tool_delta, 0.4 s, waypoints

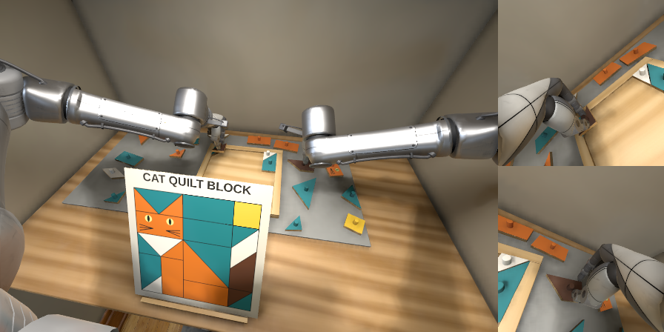R 203 484 519, -1 100 0, 48 0 88, 11, tips 15 31 134, 17 71 136, 6 47 80, -11 43 71. L -105 465 568, 0 100 0, -25 0 -97, 0, tips 17 -38 135, 18 -62 136, 7 -48 68, -11 -46 61. Base. Camera 543, 0 71 70, 100 0 0

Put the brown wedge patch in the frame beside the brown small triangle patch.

R505502522500500500492t501505500i500493499m500500500r500500499 L498500524500500499499t501490497i501509496m500500500r500501501 B500500500
